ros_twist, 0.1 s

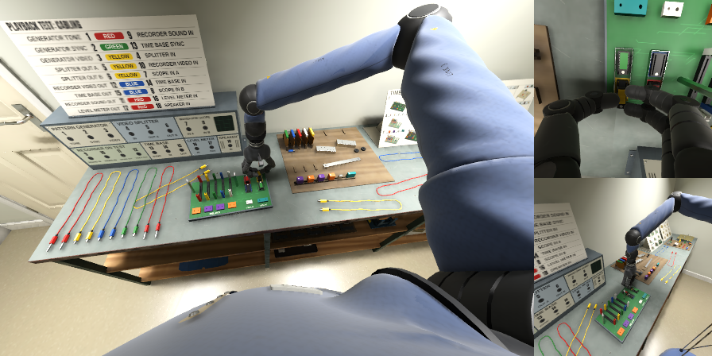R 667 -38 64, 0 0 -100, -6 100 0, 6, tips 0 -17 159, 15 12 160, -15 12 161. Base. Head -7 52. Camera 132 -13 710, 61 -7 -79, -12 -99 0

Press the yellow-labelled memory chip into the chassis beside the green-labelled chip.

twist: {linear: {x: -0.010, y: -0.009, z: -0.030}, angular: {x: -0.01, y: -0.09, z: 0.00}}
gripper: {position: 0.000}
thumb: {thumb_x: 0.000, thumb_y: 0.000, thumb_z: 0.000}
index: {index_x: 0.000, index_y: 0.000, index_z: 0.000}
middle: {middle_x: 0.000, middle_y: 0.000, middle_z: 0.000}
cmd_vel: {linear: {x: 0.000, y: 0.000}, angular: {z: 0.00}}
head: {pan: 0.00, tilt: 0.00}
